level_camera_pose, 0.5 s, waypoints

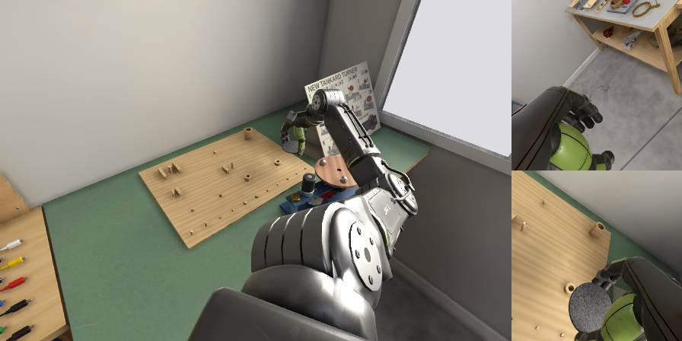R 124 474 695, 1 100 1, -48 0 88, 65, tips 15 6 125, 24 87 126, 6 87 125, -10 41 57, -22 42 51. L -373 308 -516, -1 100 0, 91 1 42, 41, tips 15 -19 124, 21 -75 125, 4 -75 125, -13 -75 121, -28 -76 109. Base. Head -70 40. Camera 592, 0 64 77, 100 0 0
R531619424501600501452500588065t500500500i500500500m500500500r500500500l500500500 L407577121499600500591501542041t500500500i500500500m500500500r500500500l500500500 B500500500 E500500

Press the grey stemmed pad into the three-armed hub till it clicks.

R553608404501600500456500590051t500514500i499493500m500491499r499501499 L407577121499600500591501542040
